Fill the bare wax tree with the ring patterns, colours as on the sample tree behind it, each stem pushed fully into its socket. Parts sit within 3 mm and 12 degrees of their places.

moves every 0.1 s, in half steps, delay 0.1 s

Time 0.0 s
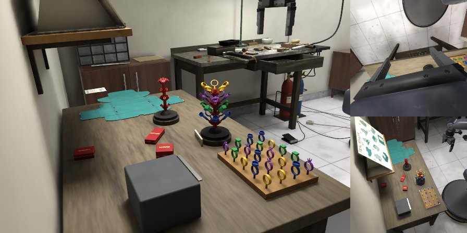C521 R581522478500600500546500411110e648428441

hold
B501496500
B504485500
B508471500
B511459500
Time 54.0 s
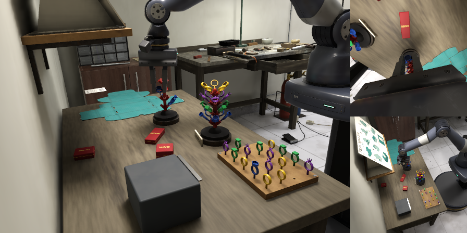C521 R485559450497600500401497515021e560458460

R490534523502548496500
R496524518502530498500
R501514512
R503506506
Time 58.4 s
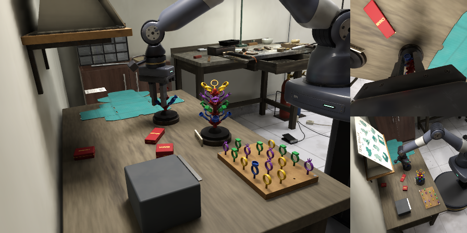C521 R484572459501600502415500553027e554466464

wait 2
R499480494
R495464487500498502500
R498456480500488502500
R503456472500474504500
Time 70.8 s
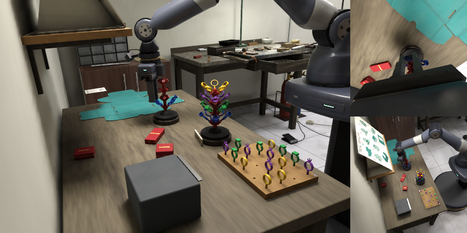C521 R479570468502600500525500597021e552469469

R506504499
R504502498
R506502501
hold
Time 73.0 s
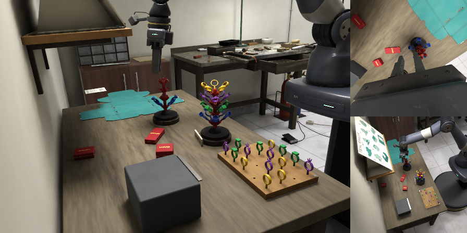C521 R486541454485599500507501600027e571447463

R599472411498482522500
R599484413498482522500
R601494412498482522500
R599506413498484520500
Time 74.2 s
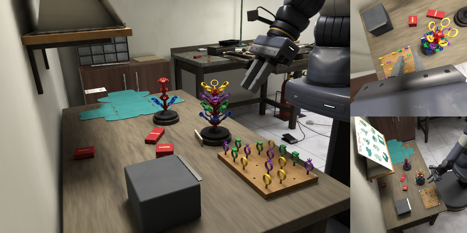C521 R544547403445582484472499596027e610431450

R545556454495492512500
R545562452495492514500
R543566456495494514500
R534564463493494509500
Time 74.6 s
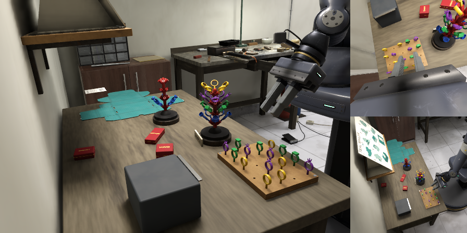C521 R554559393439576478466499594027e607437435

R520552478495496506500
R511538489498498504500
R504524496
R500512500
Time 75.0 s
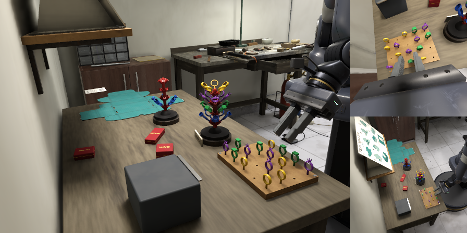C521 R559571387435572475463499593027e605446419

R498504502
R500500504
hold
hold
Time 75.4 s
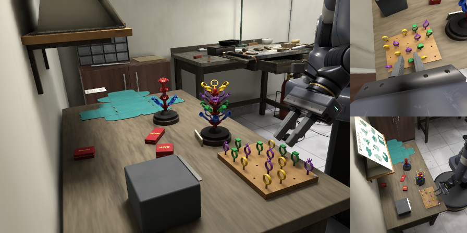C521 R559573387435572474463500593027e604448417

hold
hold
hold
R498500504
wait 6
R500504502
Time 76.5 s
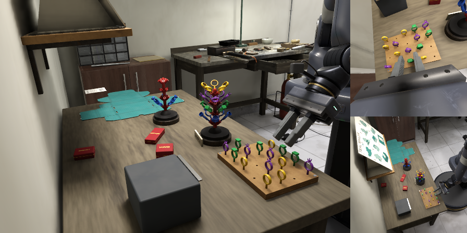C521 R559573388435572474463500593027e604448417

R500512502
R500518502
R500522502
R502520502
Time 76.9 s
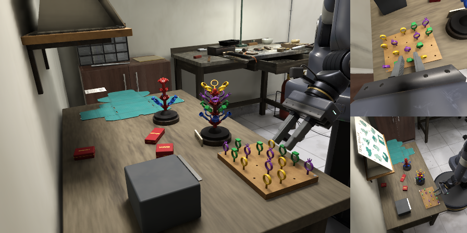C521 R559576388435572474463500593027e603450415

R500516502
R500510502
R500504502
hold
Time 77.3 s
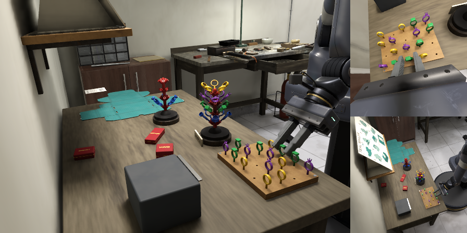C521 R559579388435572474463500593027e601453412

R500500502500500500493
hold
hold
hold
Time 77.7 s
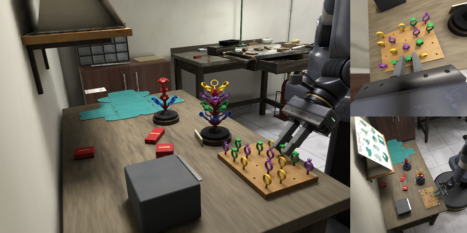C521 R559580388435572474463500593021e601453412

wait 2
R502480502
R500458502
R497436506496504498500
R493424513491512493500
R479414530478532482500
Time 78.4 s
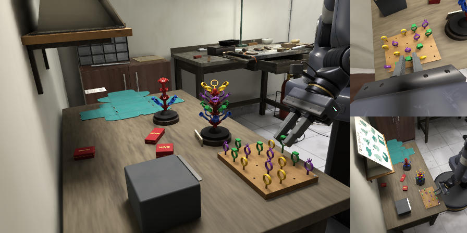C521 R559572388435572474464501593021e604447419

R467416549467552473500
R462426555463560470500
R465440553465558472500
R465452551468556475500
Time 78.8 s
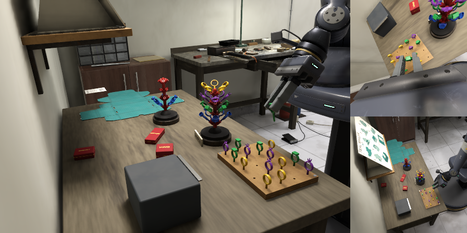C521 R553554396441578479499525597021e609434442

R467456549468556475500
R465460553468558475500
R462462557468564475500
R457464566465576470500
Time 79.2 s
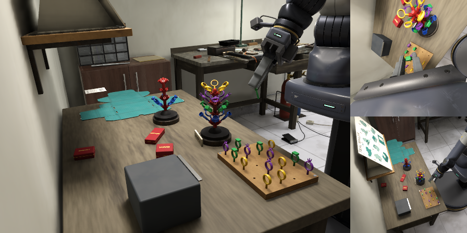C521 R545544407448584483543543579021e613430455

R451468571461584468500
R446474577461592468500
R446484575465594466500
R446494575469596469500
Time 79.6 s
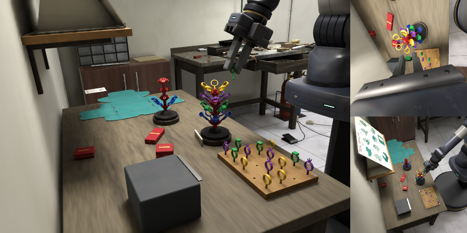C521 R534537422459590487587543525021e613429461

R447504573473594471500
R445516573477596472500
R445528573481598472500
R445538571485600472500
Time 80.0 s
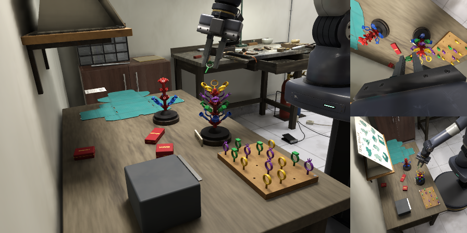C521 R522538438474596491585519451021e603431462

R447544567488600475500
R447552567492602477500
R452556562496596480500
R459554552498582484500
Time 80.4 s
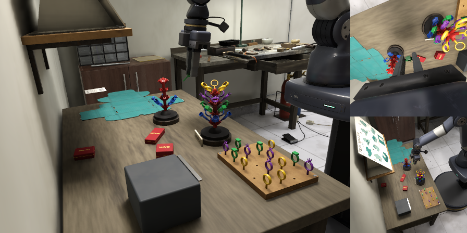C521 R510547453489599496529500404021e584439464

R464548541501564488500
R473538527503542492500
R482528516502524496500
R491516507500510500500
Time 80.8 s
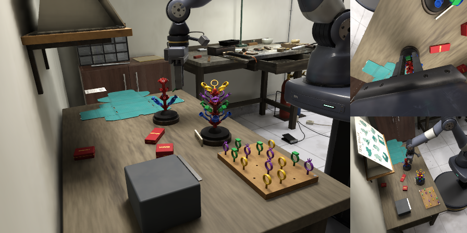C521 R501558462499600500480499402021e570448466

R494506503
R498502502
hold
hold
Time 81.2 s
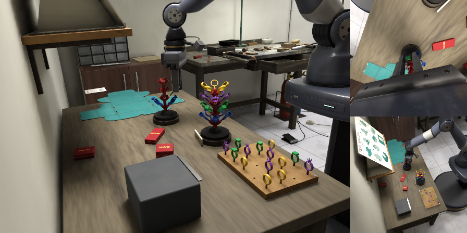C521 R500561463499600500476499403021e568450467

hold
hold
hold
R504498498
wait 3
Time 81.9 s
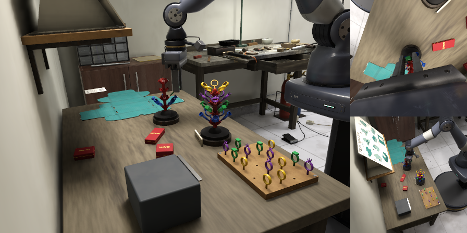C521 R500561462499600500476499403021e568450466

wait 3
R498502504
R495504506
R496506504
R496504502
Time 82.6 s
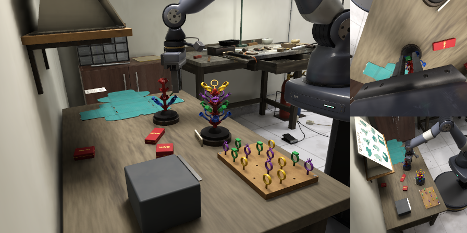C521 R499561463499600500476499403021e567451467

R496502502
R496502502
R500502502
hold
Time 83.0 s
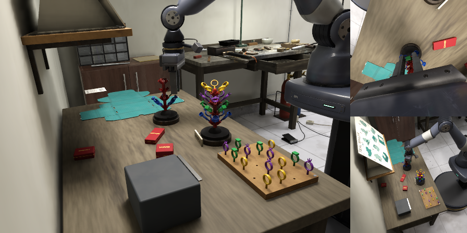C521 R498562463499600500476499403021e566452467

hold
hold
R498502502
R494506501
R494506501
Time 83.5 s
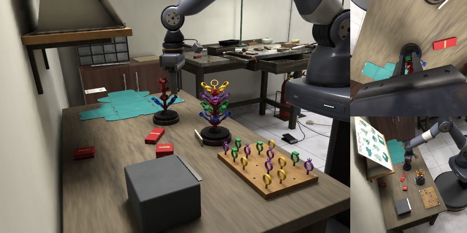C521 R498563463499600500476499403021e566452467

R496504502
R498502502
R498502502
hold
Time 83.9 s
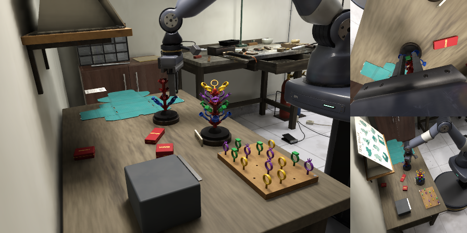C521 R497564463499600500476499403021e564453467

hold
hold
R502500500500500500506
hold
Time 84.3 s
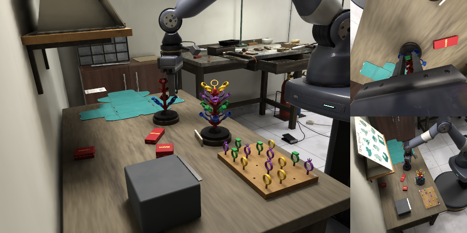C521 R497564464499600500476499403021e564453467

hold
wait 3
R506482501
R514466497
R523454490500492502500
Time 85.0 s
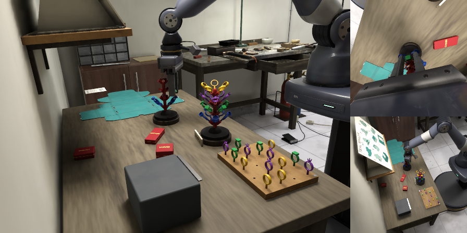C521 R497563464499600500476499403027e565453467

R532446481500476504500
R544440464499450508500
R555440447501424514500
R561446436502408518500
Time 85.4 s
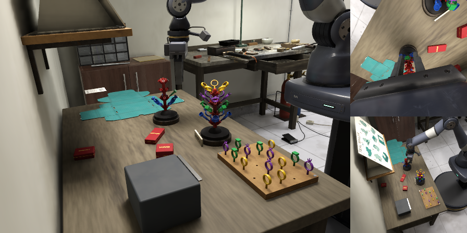C521 R503552459496600499495498400027e575444466

R563452430504400519500
R563460430508400521500
R563468428512400523500
R562478426516402524500
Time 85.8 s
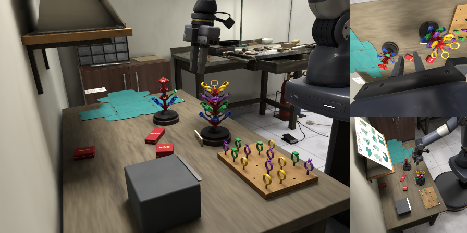C521 R517542444483598494562506422027e594434462

R560486422518402526500
R558496419522402526500
R558504419525404529500
R558514417527406531500
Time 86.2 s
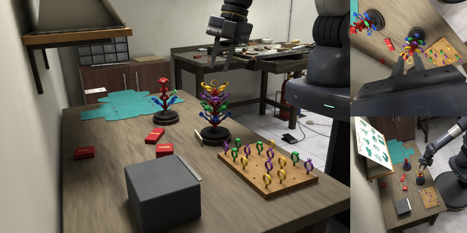C521 R530538428470595490595529486027e608430461

R556522419529408531500
R552530423531414531500
R550536425533418531500
R543536432531428529500
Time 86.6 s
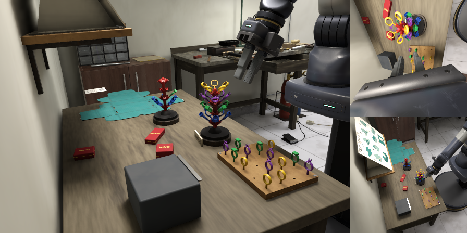C521 R542543410456589485570544556027e612430456

R538536439529438527500
R536540443529442527500
R536544441531442527500
R538552437535438530500
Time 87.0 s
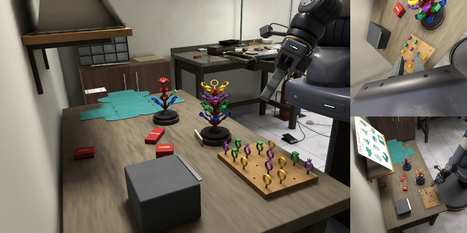C521 R551552396446582481524537590027e610433445

R543560434539434534500
R536558441535444532500
R529554455528456525500
R516544476517474514500
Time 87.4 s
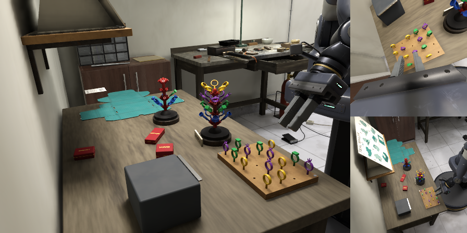C521 R560564382438575476475510596027e609441425

R509536489507488507500
R502522498502496502500
R500512500
R498502502500500500500
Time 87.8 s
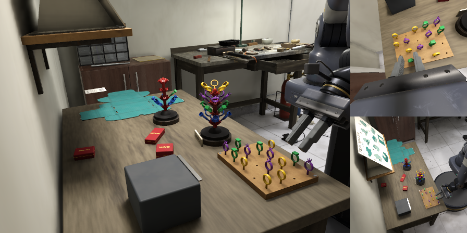C521 R563572379436572474463500593027e608448415

hold
hold
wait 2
R500500504
hold
